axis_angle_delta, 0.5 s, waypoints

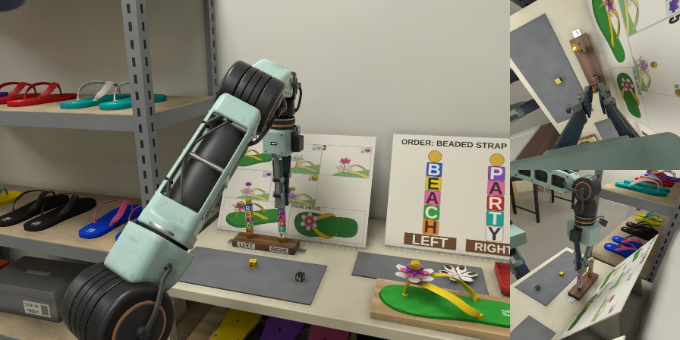R 627 52 134, 0 1 -100, 100 2 0, 15. Base. Camera -305 -390 502, 84 47 -27, 48 -88 -3

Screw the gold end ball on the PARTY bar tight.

rotation: -0.01 0.00 -1.00 63.0; gripper: 0.9
